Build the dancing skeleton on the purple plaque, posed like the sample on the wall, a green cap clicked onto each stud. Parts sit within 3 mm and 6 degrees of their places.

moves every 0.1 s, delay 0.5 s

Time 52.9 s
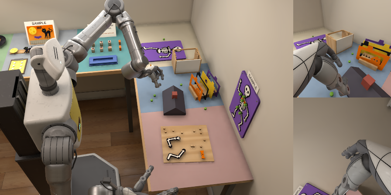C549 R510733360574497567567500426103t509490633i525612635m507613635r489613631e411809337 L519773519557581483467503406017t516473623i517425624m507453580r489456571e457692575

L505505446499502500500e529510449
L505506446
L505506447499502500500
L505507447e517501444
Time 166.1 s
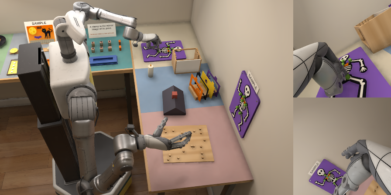C549 R528732417569497572572500431103t509490633i525612635m507613635r489613631e431809386 L519797625545589502413544479000t522453587i519449634m506453581r489457571e395738647

L512500498
L503502499
L499506500
L499509500
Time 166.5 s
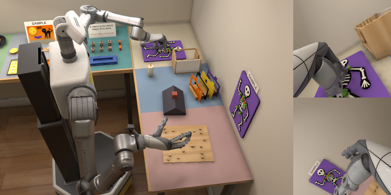C549 R528732417569498572572500431103t509490633i525612635m507613635r489613631e431809386 L532797624544590502413544478000t522453587i519450634m506453581r489457571e407744646

L499512500
L499515500i499498500
L499516501
L499514501
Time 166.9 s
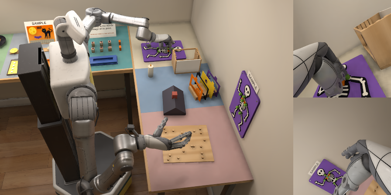C549 R528732417569497572572500431103t509490633i525612635m507613635r489613631e431809387 L539797624544590502413544478000t522453587i519450634m506453581r489457571e413747645

L499509501
L499503502
L499497502
L499493501
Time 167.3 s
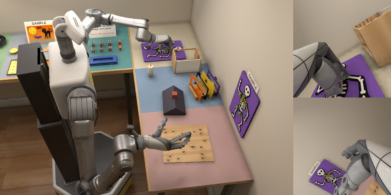C549 R527732417569497572572500431103t509490633i525612635m507613635r489613631e431809387 L539798623546589502413545479000t522453587i519448635m506453581r489457571e413749645

hold
L498496499i500499501
Li500499500
Li500498501
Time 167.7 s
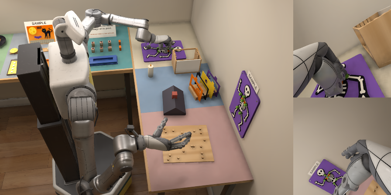C549 R528733417569497572572500431103t509490633i525612635m507613635r489613631e431809387 L539798623545589502413545478000t522453587i519449634m506453581r489457571e413748645

L501499502
L504498510i500500501
L506498518i499500500
L507498521
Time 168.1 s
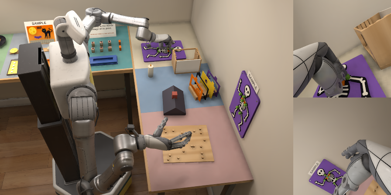C549 R528732417569497572572500431103t509490633i525612635m507613635r489613631e431809386 L539797624545589502413544478000t522453587i519450634m506453581r489457571e413747645

L506498518i500499500
L503500510
L500503503
L499506499i500498501
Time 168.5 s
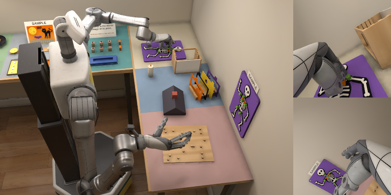C549 R528732417569497572572500431103t509490633i525612635m507613635r489613631e431809387 L540797626545589502413544478000t522453587i519448635m506453581r489457571e414746645

L499509499i500498501
L499511499i499498501
L500515500
L500515500i499499500
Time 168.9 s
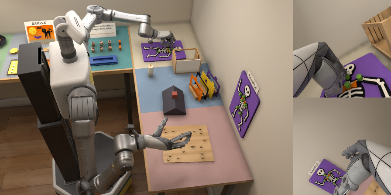C549 R528732417569497572572500431103t509490633i525612635m507613635r489613631e431809387 L543797633544590502413544478000t522453587i519450634m506453581r489457571e416743646

L500514501
L500509501500500502500i500498501
L500503501i500499500
L500497501i499497501
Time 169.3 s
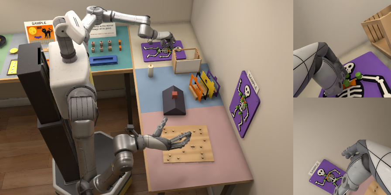C549 R527732417569497572572500431103t509490633i525612635m507613635r489613631e431809387 L543798633545589502413545479000t522453587i519449634m506453581r489457571e416744645

L500493500i499498501
hold
hold
Li500501500
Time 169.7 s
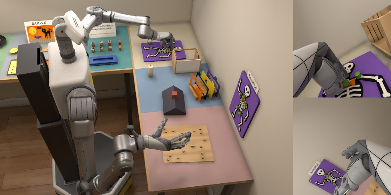C549 R527733417569497572572500431103t509490633i525612635m507613635r489613631e431809387 L543798632546589502413545479000t522453587i519449634m506453581r489457571e416745645

L499498499
hold
hold
L495499499
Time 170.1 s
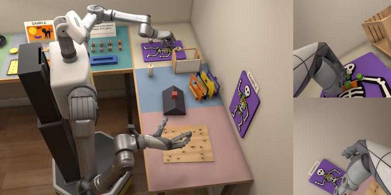C549 R528733417569498572572500431103t509490633i525612635m507613635r489613631e431809386 L543797633544590502413544479000t522453587i518447635m506453581r489457571e416743646

L489499498
L484499498
L483499498
L488500498
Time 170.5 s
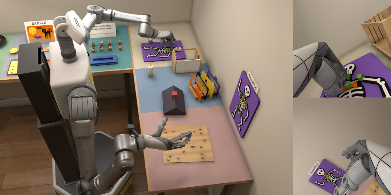C549 R528732417569497572572500431103t509490633i525612635m507613635r489613631e431809386 L543796633544590502413544479000t522453587i519449634m506453581r489457571e416742646

L495501498
L499505500
L499508500
L499510499
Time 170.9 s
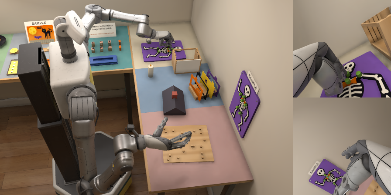C549 R528732417569497572572500431103t509490633i525612635m507613635r489613631e431809387 L539796632545589502413544479000t522453587i519449634m506453581r489457571e412742646

L499514499
L499515500500500500500
L499515501
L500511501
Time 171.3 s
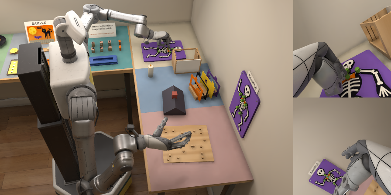C549 R528732417569497572572500431103t509490633i525612635m507613635r489613631e431809387 L536797632545590502413544479000t522453587i519449634m506453581r489457571e410742647

L500506501
L500500501
L499494500i500501500
L499493500
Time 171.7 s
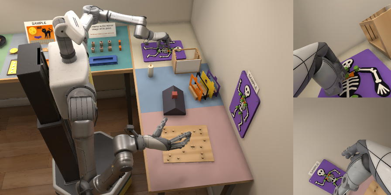C549 R527732417569497572572500431103t509490633i525612635m507613635r489613631e431809387 L536798632546589502413545479000t522453587i518447635m506453581r489457571e410743646

hold
L499497499
hold
hold
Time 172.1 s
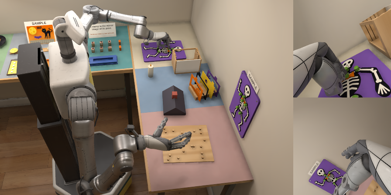C549 R528733417569497572572500431103t509490633i525612635m507613635r489613631e431809387 L536798632545589502413545479000t522453587i519448635m506453581r489457571e410743646

L500499505
L501498513
L501498519
L501499519
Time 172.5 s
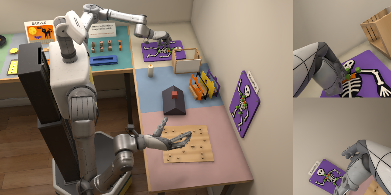C549 R528732417569497572572500431103t509490633i525612635m507613635r489613631e431809386 L536797632545589502413544479000t522453587i519449634m506453581r489457571e410741647

L501500514
L500501506
L499504501
L499507499
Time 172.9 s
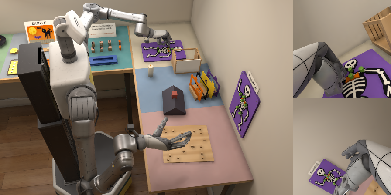C549 R528732417569497572572500431103t509490633i525612635m507613635r489613631e431809387 L537796636545589502413544479000t522453587i519449634m506453581r489457571e410740647

L499510499
L499513499500500501500
L499515499
L500515500
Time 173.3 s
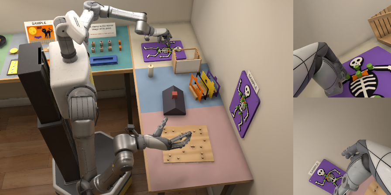C549 R528732417569497572572500431103t509490633i525612635m507613635r489613631e431809387 L537797641545589502413544479000t522453587i519449634m506453581r489457571e411737647

L500511500
L500505500
L500499500
L500494500i501503499
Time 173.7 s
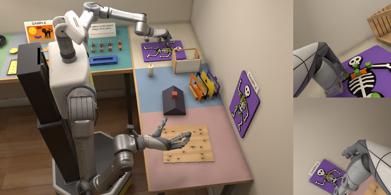C549 R527732417569497572572500431103t509490633i525612635m507613635r489613631e431809387 L537798640546589502413545479000t522453587i518446635m506453581r489457571e411738647

L499493499i501503499
Li500503499
Li499500500
L499498499i499498501
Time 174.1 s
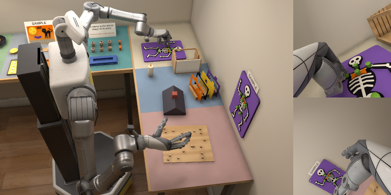C549 R528733417569497572572500431103t509490633i525612635m507613635r489613631e431809387 L537798640545589502413544479000t522453587i518447635m506453581r489457571e411738647

hold
L500496499
L499491499
L498484499
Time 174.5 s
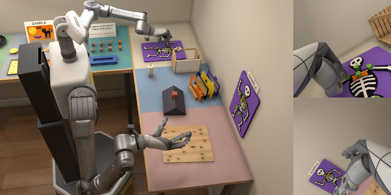C549 R528732417569497572572500431103t509490633i525612635m507613635r489613631e431809386 L537797640544590502413544479000t522453587i519450634m506453581r489457571e411736647

L497477499499499499500
L496475500495496499500
L494477501491492498500
L491477501489490497500
L488477501488489496500
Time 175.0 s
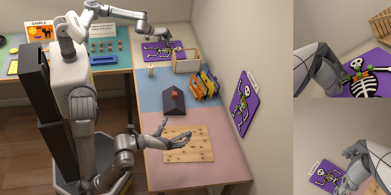C549 R528732417569497572572500431103t509490633i525612635m507613635r489613631e431809387 L537795641544590502413544479000t522453587i519449634m506453581r489457571e411735647

L486477500487488496500
L485477501487488497500
L483478500487489497500
L481478501487489497500
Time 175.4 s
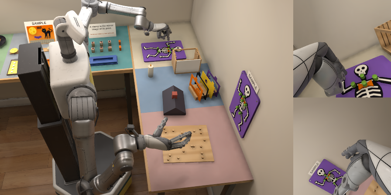C549 R528732417569497572572500431103t509490633i525612635m507613635r489613631e431809387 L536786641546589498415543471000t522453587i519449634m506453581r489457571e408730648

L480480501486488496500
L479480501486488496500
L478482501487488497500
L477483501487489497500
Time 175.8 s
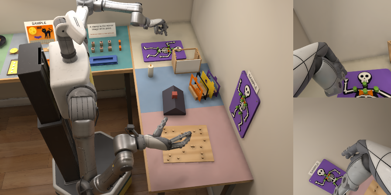C549 R528732417569497572572500431103t509490633i525612635m507613635r489613631e431809387 L531777641551585490424540449000t522453587i519449634m506453581r489457571e402727648

L476484501487489497500
L476485501487488497500
L477487500487488497500
L478489498487489497500e510425475
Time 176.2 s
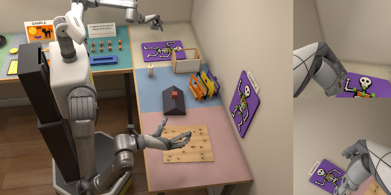C549 R528732417569497572572500431103t509490633i525612635m507613635r489613631e431809387 L523768642558580483436531430000t522453587i519449634m506453581r489457571e393720647

L479491498488490497500e509439476
L480492500489490497500e502461481
L484495501491492498500
L489497501494495499500
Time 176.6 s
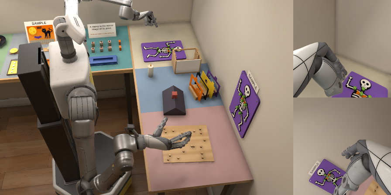C549 R528732417569497572572500431103t509490633i525612635m507613635r489613631e431809387 L514761643564573479450519415000t522453587i519449634m506453581r489457571e387704644

L494498500497497500500
hold
L499499499
hold
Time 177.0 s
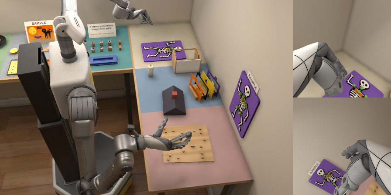C549 R528733417569497572572500431103t509490633i525612635m507613635r489613631e431809387 L506757642571566476464505407000t522453587i519449634m506453581r489457571e389679635

hold
Lt500499504i499494502m500500501
Lt497503523i499478505m499498516r500501508
Lt492523543i501457504m499482540r499497531
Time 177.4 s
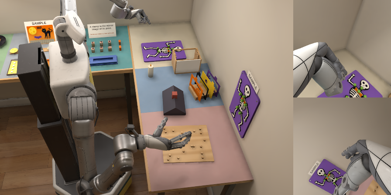C549 R528732417569497572572500431103t509490633i525612635m507613635r489613631e431809387 L503757643573564476469500405000t522453587i519449634m506453581r489457571e388676633

Lt488548542i506448500m499449550r498466556
Lt490551524i505465498m501440536r499436550
Li503477496m501453514r501439527
Lt498517497i503490497m501478501r501461504
Lr501484498
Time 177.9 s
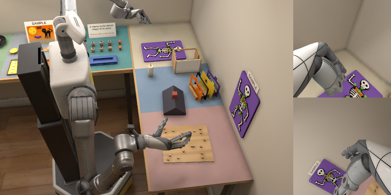C549 R528732417569497572572500431103t509490633i525612635m507613635r489613631e431809387 L503757643573565476469500405000t521453601i518436638m506453590r489458576e388676633

Lr500493499
hold
hold
hold
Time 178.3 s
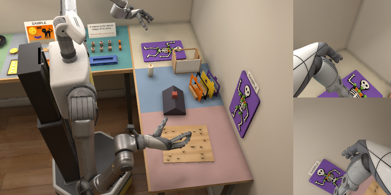C549 R528732417569497572572500431103t509490633i525612635m507613635r489613631e431809387 L503757643573565476469500405097t509505634i523391636m506392635r488397633e388676633

hold
hold
hold
hold
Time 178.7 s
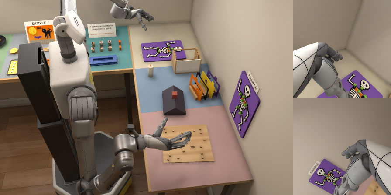C549 R528732417569497572572500431103t509490633i525612635m507613635r489613631e431809387 L503757643573565476469500405104t509510633i525392636m506388635r489387631e388676633

hold
hold
hold
hold
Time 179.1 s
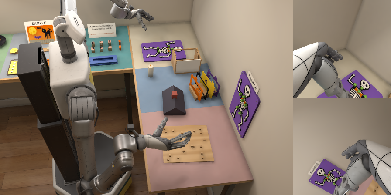C549 R528732417569497572572500431103t509490633i525612635m507613635r489613631e431809387 L503757643573565476469500405104t509510633i525392636m506388635r489387631e388676633

hold
hold
hold
hold
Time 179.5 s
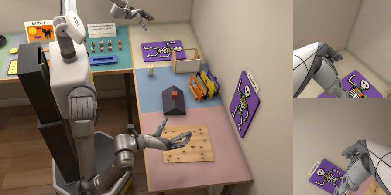C549 R528732417569497572572500431103t509490633i525612635m507613635r489613631e431809387 L503757643573565476469500405104t509510633i525392636m506388635r489387631e388676633

done
